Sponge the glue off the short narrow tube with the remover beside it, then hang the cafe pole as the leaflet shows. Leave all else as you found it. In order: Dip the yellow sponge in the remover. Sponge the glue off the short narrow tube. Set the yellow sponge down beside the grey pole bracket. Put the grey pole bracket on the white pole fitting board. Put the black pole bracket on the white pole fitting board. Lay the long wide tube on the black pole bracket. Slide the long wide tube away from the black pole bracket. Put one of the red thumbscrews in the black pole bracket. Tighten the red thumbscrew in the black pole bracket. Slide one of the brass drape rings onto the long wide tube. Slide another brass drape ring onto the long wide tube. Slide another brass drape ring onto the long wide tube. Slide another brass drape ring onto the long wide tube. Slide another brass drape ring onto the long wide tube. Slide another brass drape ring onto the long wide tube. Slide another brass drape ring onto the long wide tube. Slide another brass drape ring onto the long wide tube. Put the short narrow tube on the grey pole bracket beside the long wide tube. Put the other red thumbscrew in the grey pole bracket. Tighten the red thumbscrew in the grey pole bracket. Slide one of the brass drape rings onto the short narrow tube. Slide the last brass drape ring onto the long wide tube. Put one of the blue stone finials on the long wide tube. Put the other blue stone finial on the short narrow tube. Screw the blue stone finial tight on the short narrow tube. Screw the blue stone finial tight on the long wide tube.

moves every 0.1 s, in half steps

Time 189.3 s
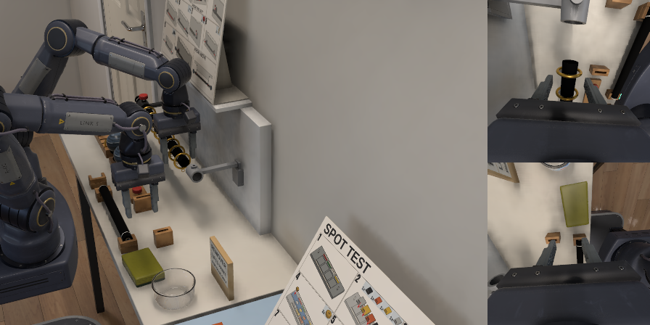C528 R431709584500600500408500461050e372624541 L451705641500600500408500461062e380632673

R413560564
R437566558
R462556545
R480540529
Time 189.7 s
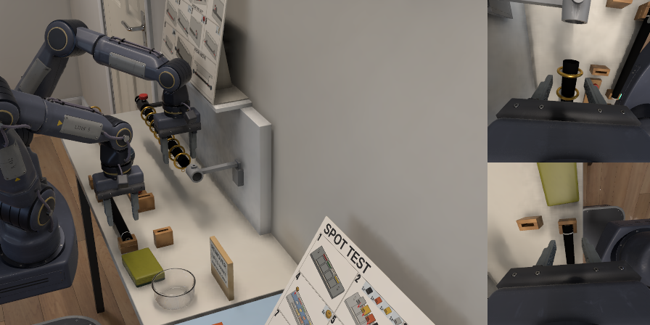C528 R419722594500600499408500461050e374623544 L451705642500600500408500461062e380632673

R492520514
L497498499
hold
hold
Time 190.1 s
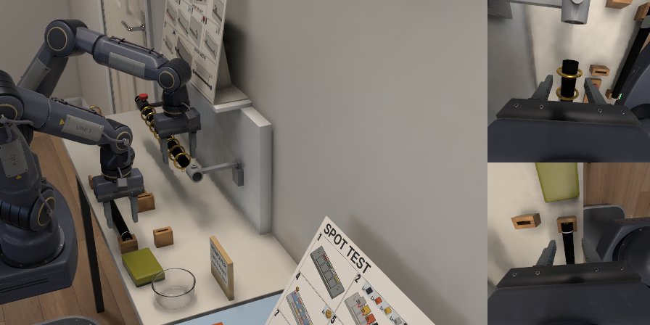C528 R419723595500600500408500461050e375621547 L451705641500600500408500461062e380632673

hold
hold
hold
R498498504
